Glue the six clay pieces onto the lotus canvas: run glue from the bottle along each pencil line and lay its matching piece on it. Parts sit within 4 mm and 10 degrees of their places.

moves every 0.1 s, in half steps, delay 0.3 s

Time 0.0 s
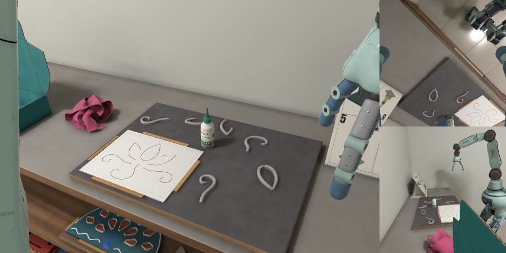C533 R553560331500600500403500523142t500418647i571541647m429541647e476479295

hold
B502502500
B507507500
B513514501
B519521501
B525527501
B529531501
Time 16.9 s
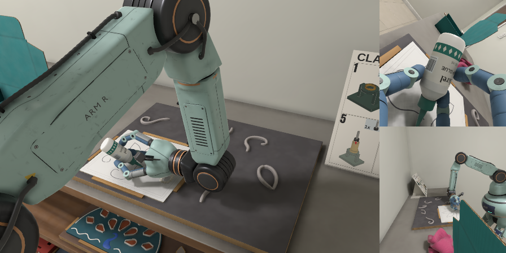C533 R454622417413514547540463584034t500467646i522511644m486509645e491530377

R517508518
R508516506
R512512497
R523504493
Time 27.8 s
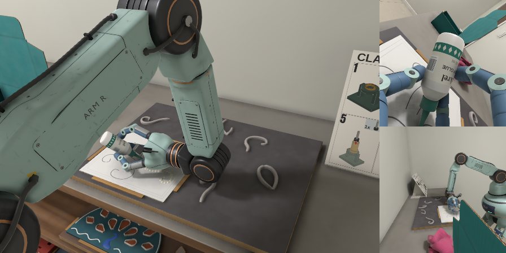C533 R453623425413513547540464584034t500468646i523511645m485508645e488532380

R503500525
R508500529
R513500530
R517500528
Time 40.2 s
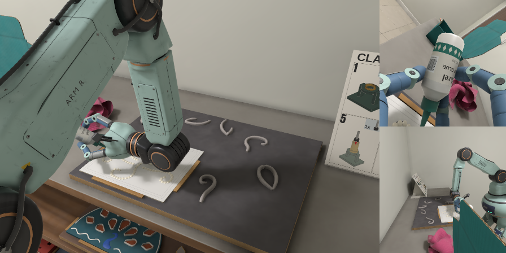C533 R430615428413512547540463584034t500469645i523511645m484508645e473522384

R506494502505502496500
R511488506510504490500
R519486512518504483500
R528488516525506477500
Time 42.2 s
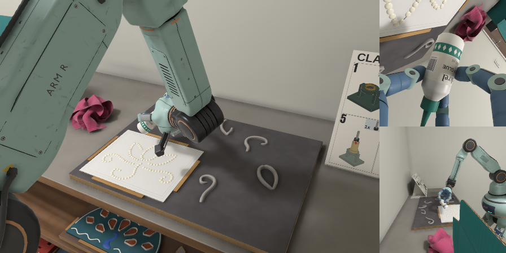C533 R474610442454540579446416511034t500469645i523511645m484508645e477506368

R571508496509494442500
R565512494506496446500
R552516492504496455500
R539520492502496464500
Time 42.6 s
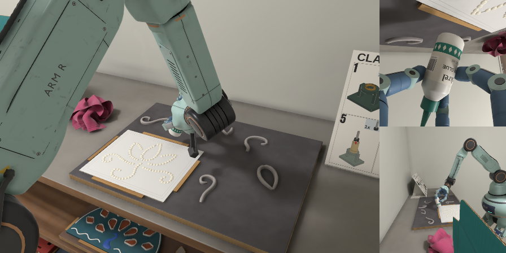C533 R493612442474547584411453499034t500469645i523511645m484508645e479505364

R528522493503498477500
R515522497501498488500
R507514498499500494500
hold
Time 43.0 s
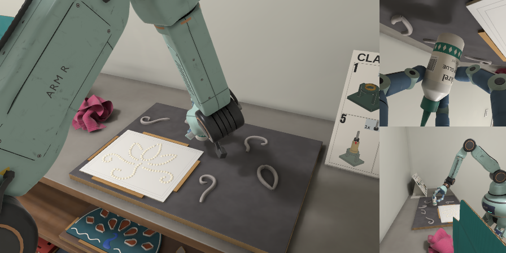C533 R504615441486551585402483495034t500469645i523511645m484508645e481506365

hold
R499508502
R500516500
R500518500
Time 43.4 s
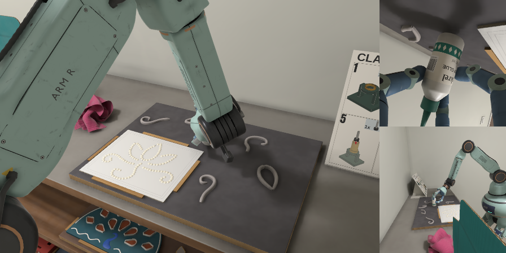C533 R505618440488552585401487494034t500469645i523511645m484508645e482507365

R500512500
R500506500
hold
hold
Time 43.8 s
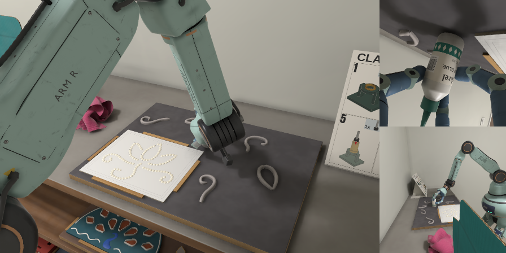C533 R505621440488552585401487495034t500469645i523511645m484508645e483509366

Rt500510497i497496499m505494497
Rt500503499i499499499m502497499
Rt500499500i501500500m499500500
Rt500497500i503501500m497501500
Rt500495500i505502500m495502500
Rt500488500i512507501m481511500
Rt500490501m482511501
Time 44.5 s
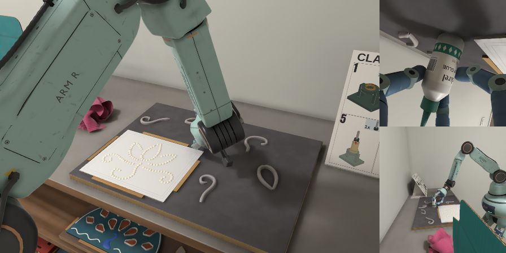C533 R505621440488552585401487495036t500467646i523512645m484509645e484510367

Rt500497501i508506501m486509501
Ri503503501
hold
R500500497
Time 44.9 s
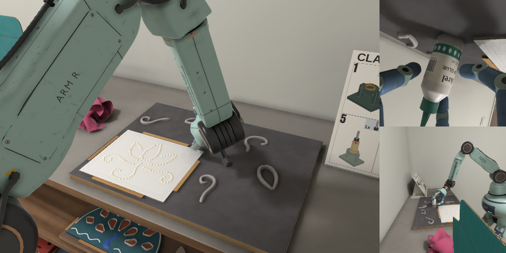C533 R505622440488552585401487495063t500457646i533518646m468518646e484510367

R501496486
R505488471
R507474455
R507460448
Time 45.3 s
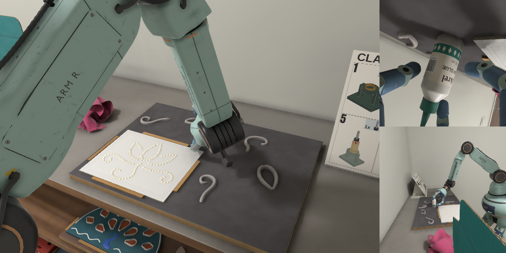C533 R505621440488552585401487495065t500459647i535520646m465520646e484509366

R506448449
R507442455
R505452466
R504468478
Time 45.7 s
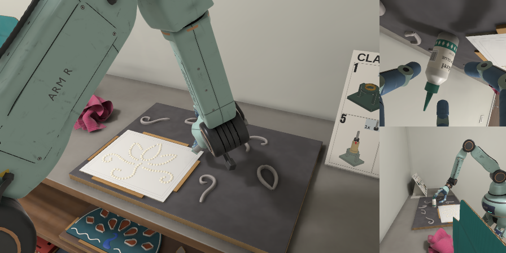C533 R507615430489552585401487495065t500459647i535520646m465520646e482502358

R502484491
R500496497
hold
hold
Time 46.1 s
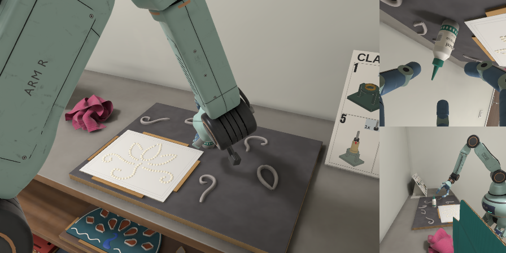C533 R507605423488552585401487495065t500459647i535520646m465520646e479496352

hold
Rt500494502i505503502m495503502
Rt500483503i517510503m483510503
Rt500470502i525515502m473515502
Rt500467499i530518499m473516500
Rt500477498i522513497m478513497
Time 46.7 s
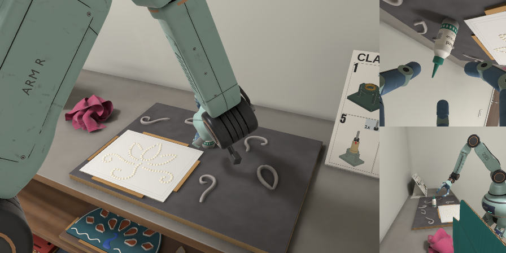C533 R507605423488552585401486495071t500456648i537521648m462522647e479496352

Rt500487497m488507497
Rt500493498
Ri502501499
hold
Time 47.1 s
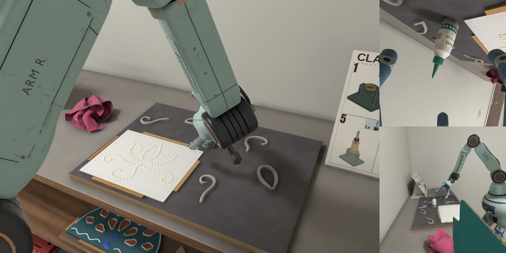C533 R507605423488552585401486495136t500424648i566539648m435538649e479496352

R503500500t500506500i496497500m505497500
R510498503499504502500t500514500i490494500m510494500
R522496507498510503500i490494500m510494500
R536498512494518505500t500510500i491495500m509495500
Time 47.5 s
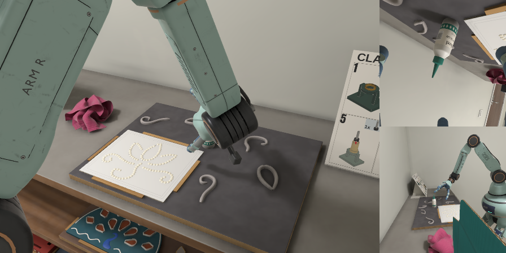C533 R507605423488552585401486495142t500417646i571541647m429541647e479496352

R551502516492526507500t500506500i491495500m510494500
R562506517491532508500t500505500i491495500m510494500
R571508516490538510500t500505500i491495500m510494500
R573506516492542511500t500506500i491495500m510494500
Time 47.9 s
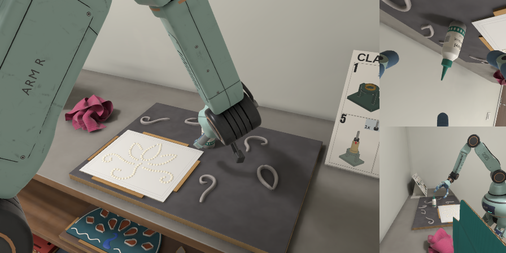C533 R514605425495554584402483505120t500432647i559534647m441534647e479496353

R573504516493544512500t500507500i491494500m510494500
R572502515495546514500t500508500i491494500m510494500
R570502511497546513500t500509500i490494499m510494496
R568500509497546513500t500509500i490494494m510494491
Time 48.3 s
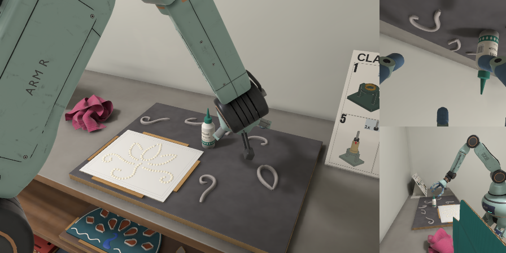C533 R530607428514560579409476534098t500439647i548528647m453527647e479498355

R562500507499546514500t500509500i489494490m511494487
R557500508502546514500t500509499i489494487m510495489
R554502506503546515500t500511493i490495491m510495494
R546502502505544516500t500512490i491495495m509495498
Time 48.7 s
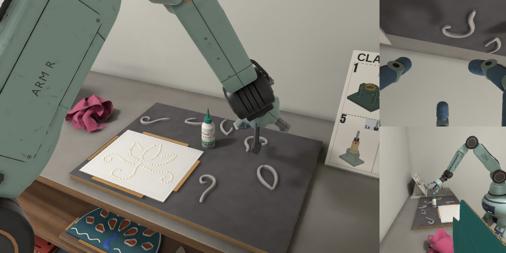C533 R546607430532564569429468562071t500449647i536520644m466519641e480500357

R540504500504544518500t500512487i491495498m510494499
R536506499504544518500t500512491i495497499m505497499
R531506499505544519500t500509495i495497499m504497499
R526508499505542519500t500507499i496498500m502499500
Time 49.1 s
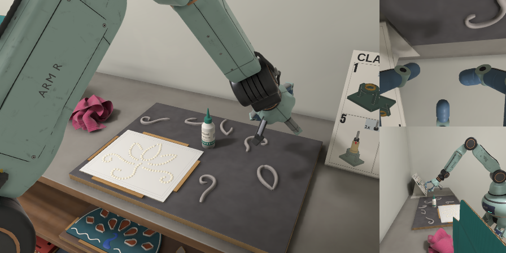C533 R557608431545568558458459581045t500463639i524514633m478513633e481502360

R523508500505542519500t500505500
R517508501507542520500t500504500
R513510500507544520500
R507512498507542520500t500505498i496497497m505497497
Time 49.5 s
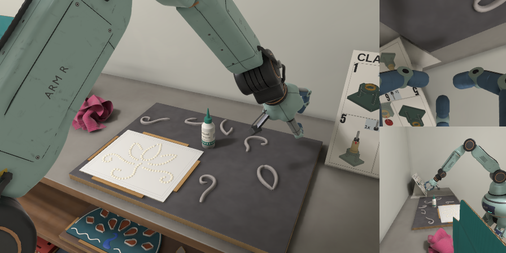C533 R563610430551573546489453587030t500473633i519511632m482510632e482505362

R500512500507542520500t500504500i500499500m500499500
R494514501506540522500t500503498i495497497m505497497
R489516502505540524500t500501501i501501501m498501501
R483518502505540524500
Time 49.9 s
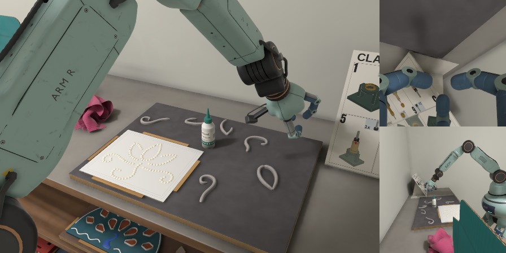C533 R565613430551580532529449581022t500479632i516509632m485509632e483508366

R479518501503540525500
R473518502503540525500
R469518504501540526500
R465518506501540526500
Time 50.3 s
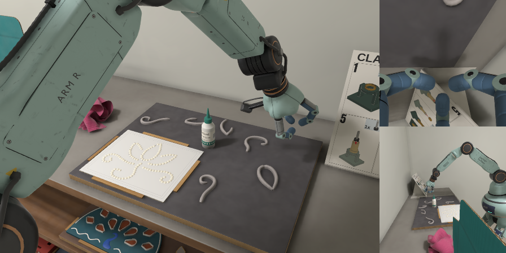C533 R562617430545587520560454565021t500481632i515509632m485509632e484512369

R462518507501540526500
R457518507501538526500
R452518511499538527500
R449518514499540527500
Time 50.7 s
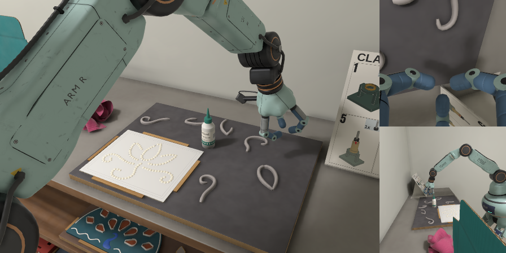C533 R555621431531595509585468542022t500481633i516509632m484509632e485516372

R451518515498538526500
R455520516497532523500
R461524515499526522500
R474524511499518514500
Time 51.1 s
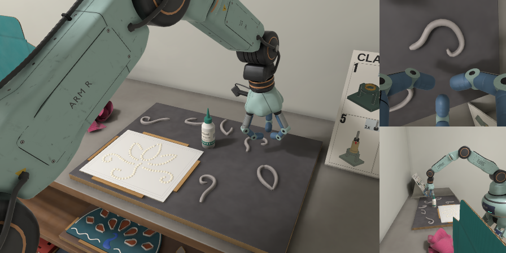C533 R545625432516599503597484518022t500481633i516509632m484509632e485520375

R485522506500510507500
R493514502
hold
hold
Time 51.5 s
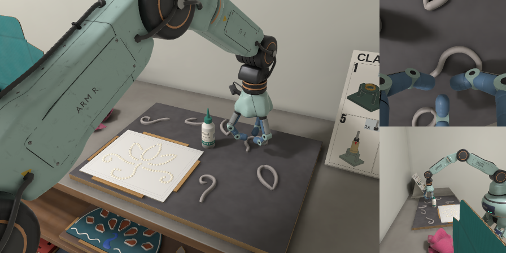C533 R537629436501600500600499498022t500481633i516509632m484509632e486525378

hold
hold
R501516498
R501530498
R501532498
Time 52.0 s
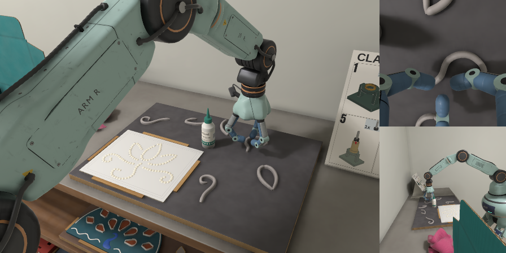C533 R536631436500600500600500496022t500481633i516509632m484509632e486526378

R500524500
R498512499
hold
Ri501500501
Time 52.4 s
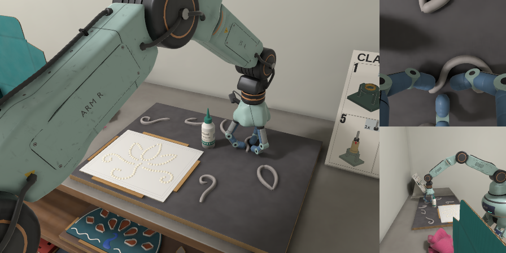C533 R536637435500600500600500496022t500481633i516509632m484509632e487529379

Rt500504501i497498501m504498501
hold
Rt500505500i496497500
R500504500t500504500i496497500m505497500
Rt500504500i496497500m505497500
Rt500504500i496498500
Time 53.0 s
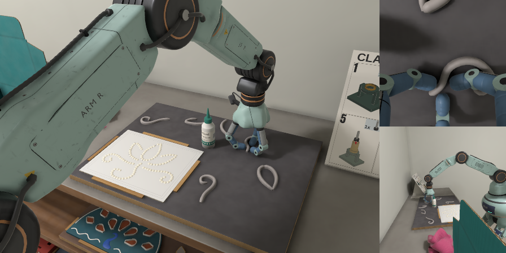C533 R536637435500600500600500496016t500484633i514509633m486508633e487529379

Rt500500499i499499499m501499499
Rt500502498i496498497m504498497
hold
hold
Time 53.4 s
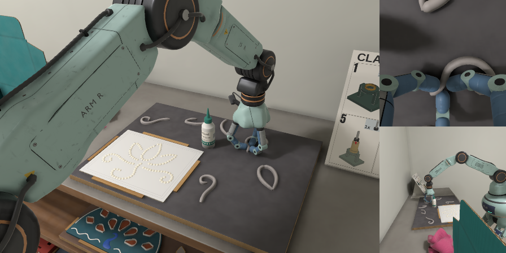C533 R536637435500600500600500496010t500487633i512507633m489507634e487529379

hold
R500494500i497497498m503497498
R501482498
R501466486500498500500
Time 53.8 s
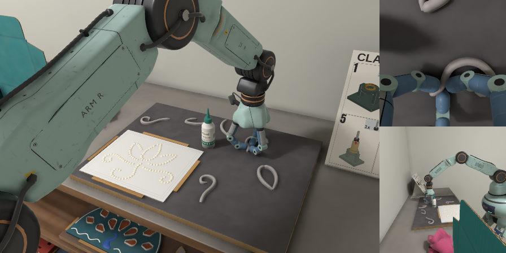C533 R536637435500600500600500496009t500487632i511507632m489507632e487529379

R499454472500492500500
R488446460500476500500
R474440452499460502500
R460448457499448502500
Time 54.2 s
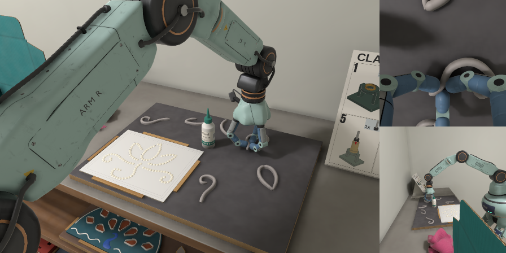C533 R536633434500600500600500497009t500487632i510507632m490506632e487526378

R449460464499440502500
R445474473499436502500
R443482479498434503500
R439488484498434503500
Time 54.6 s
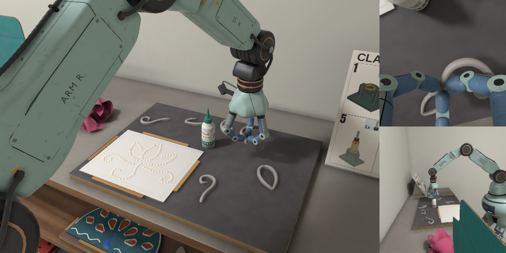C533 R529621424500600500595500530009t500487632i510507632m490506632e479509369

R440492487499436502500
R438496488499434502500
R440500490499434502500t500503498i498496498m502499499
R442504491499436502500
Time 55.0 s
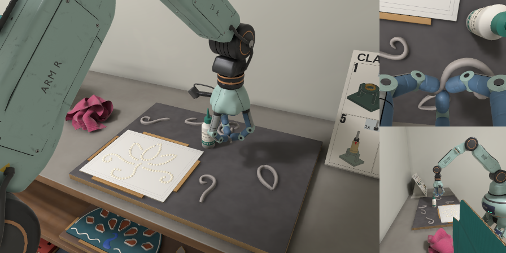C533 R516617419499600499569501572009t500487632i510507632m490506632e471501366

R440504492497436500500
R439506494497436500500
R437508497499434502500
R438512496499436502500
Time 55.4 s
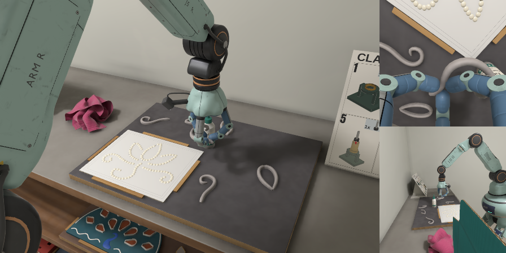C533 R505617417500600499532501595009t500487632i511506632m490506632e467498364

R438512496499436502500
R437514497499434502500
R437516500500434500500
R437518500500434500500
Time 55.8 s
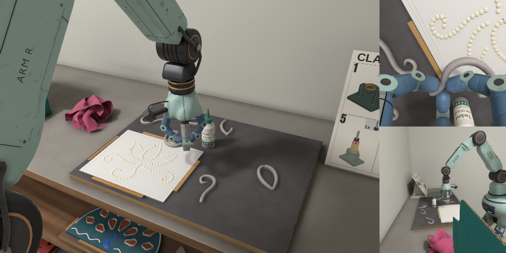C533 R491619416501600498484503599009t500487632i511506632m490506632e460495364

R436520499497436500500
R437522500498436499500
R439524501500436500500
R444526500499442502500
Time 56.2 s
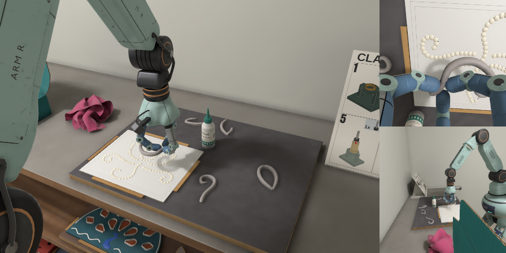C533 R477622416502600498438503578009t500487632i511506632m490506632e455494364

R452528501499452502500
R466526502500466500500
R479522501502480501500m501498499
R490512500502490501500
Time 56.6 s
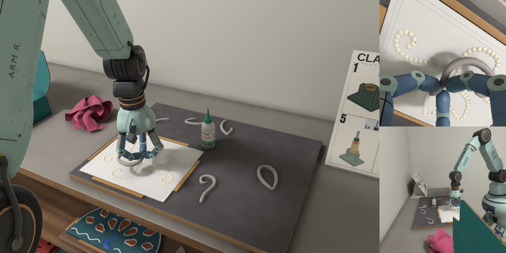C533 R464627416504600498409504541009t500487632i511506632m490506632e450495367

hold
hold
hold
R501508498
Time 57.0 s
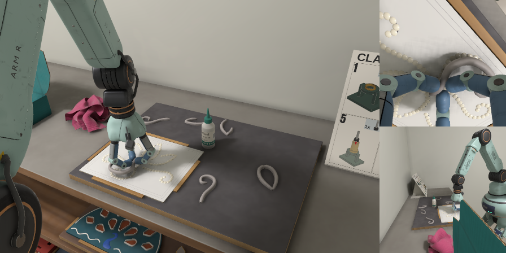C533 R459632416504600499403504524009t500487632i511506632m490506632e448497370

R501514498500502500500
R501516498
R500514500
R500512500
R500510500i499498499m500498500
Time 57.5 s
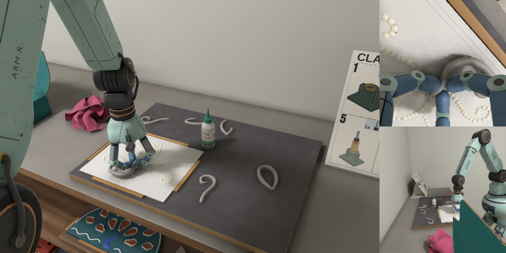C533 R459633416504600499403504524009t500487632i511506632m490506632e449498370

R500506500t500501500i500499500m500499500
Rt500499500i501501500m499501500
Rt500496500i503502500m497502500
hold
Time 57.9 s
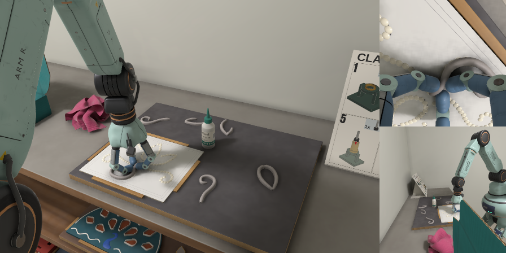C533 R459636416504600499403504525009t500487632i511506632m490506632e449499372

hold
Ri503501501m497501501
Rm497501501
Ri503501501
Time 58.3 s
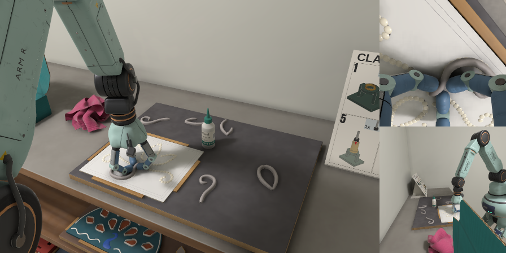C533 R459636416504600499403504525013t500484632i512507631m489507631e449499372

R500500500m498501501
R500498500i502501502m498501502
Ri502501502m498501502
Ri500500501m500501501
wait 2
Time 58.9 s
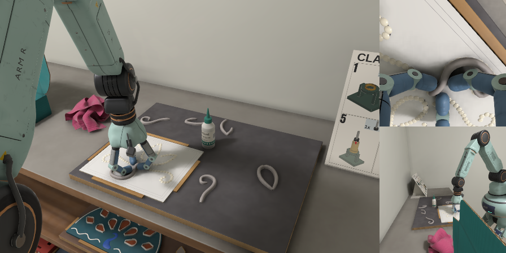C533 R459636416504600499403504525017t500483632i515508632m486508632e449499372

R500490500i499500500
R500478503t500498500i502502500m497502500
R498466519
R501456538i502501500m497501500
R520456560t500499500m499500500
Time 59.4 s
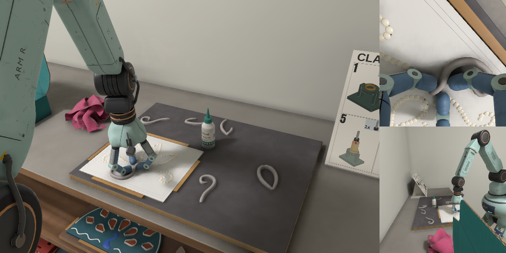C533 R459635416504600499403504525017t500483632i515508633m486509633e449498371

R541462572
R556470575500498503500
R564478574
R568486572
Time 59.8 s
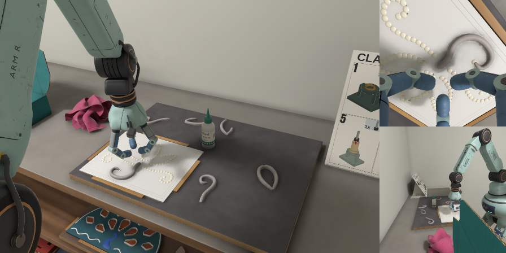C533 R462625426504600499403504525022t500481632i516510633m483510633e449498371

R571494569502498501500
R576498565
R577500564
R577504561
